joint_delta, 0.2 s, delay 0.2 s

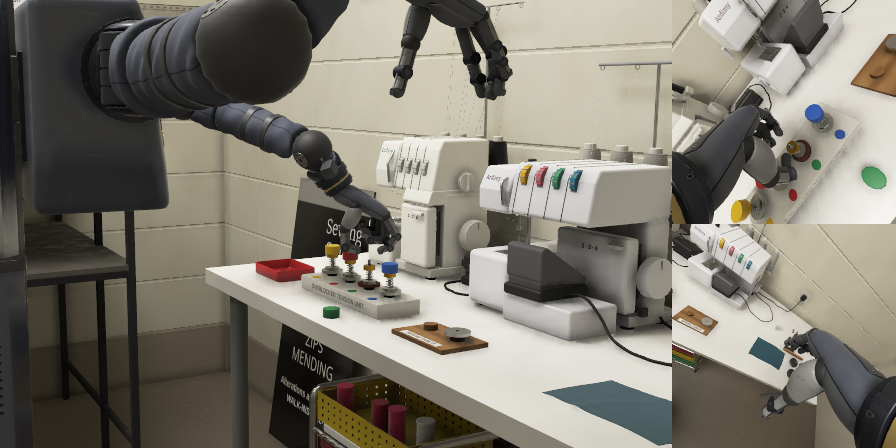R joints 90 91 -49 129 92 -92 39, 380 -362 1138, 0 0 -100, 100 0 0, 96, tips 15 -12 123, 21 106 124, 4 106 125, -13 107 122, -28 104 102. L joints 83 50 -104 105 48 -47 56, 565 181 832, 0 0 -100, -95 30 0, 17, tips 16 -24 106, 17 -69 107, 6 -44 74, -10 -40 66, -21 -39 60. Torso joints 657. Base. Camera -169 -1252 1134, 42 90 -15, 91 -42 1

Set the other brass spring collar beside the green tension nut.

L497501499498499505496499t500500500i500499500m500500500r500500501l501500500 B500500500
